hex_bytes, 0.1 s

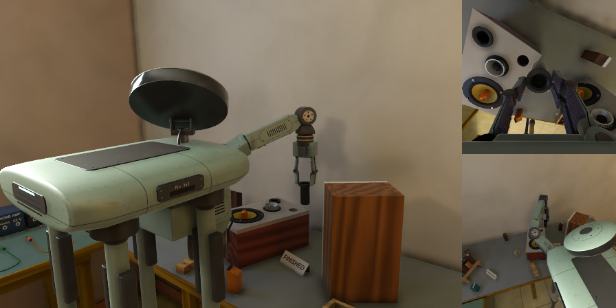R 272 420 1444, -1 100 -7, 90 -2 -43, 48. Base. Camera 701, -1 21 98, 100 3 0

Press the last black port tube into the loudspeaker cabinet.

82177383D800800800AD8800800800
